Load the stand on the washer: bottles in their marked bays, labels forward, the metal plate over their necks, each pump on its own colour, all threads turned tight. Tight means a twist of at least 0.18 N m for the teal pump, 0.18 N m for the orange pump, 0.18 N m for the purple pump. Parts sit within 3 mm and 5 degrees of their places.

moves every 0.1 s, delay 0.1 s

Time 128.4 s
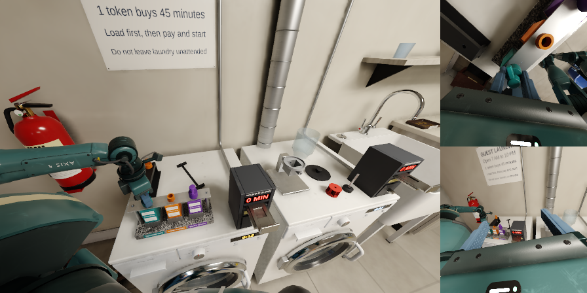C534 R576515257450508587586494550110e619581192 L436611328501600500561500421032e377541284 E525534

L500501500500551501500
L500501500500551501500
L500501500500551501500
L500501500500551501500
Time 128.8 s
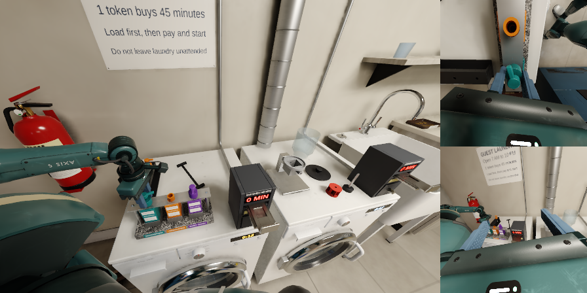C534 R576515257450508587586494550110e620581192 L435611328500600500489500401032e377541284 E525534

Re499500500 L500501500500551501500e500503500
L500501500500551501500
L500501500499551501500
L500501499499551501500
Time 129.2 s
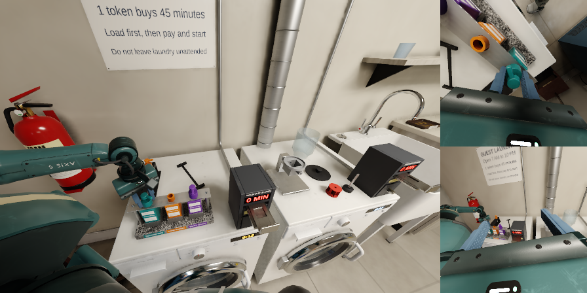C534 R576515257450508587586494550110e620581192 L436612328500600500424500436032e377542284 E525534

L500501499500549501500
L499501499500544501500
L499501500499536501500
L500501500499526501500
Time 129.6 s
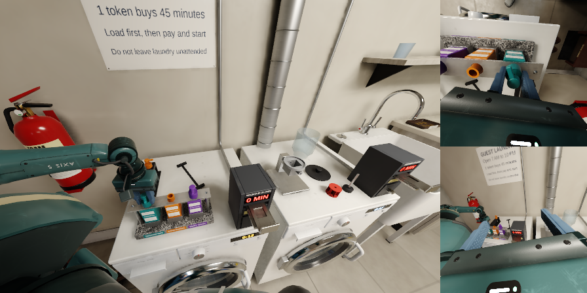C534 R576515257450508587586494550110e620581192 L435612328500600501400500499032e377541284 E525534

L500500499499519501500
L500500499500513501500
L500500499500509501500
hold
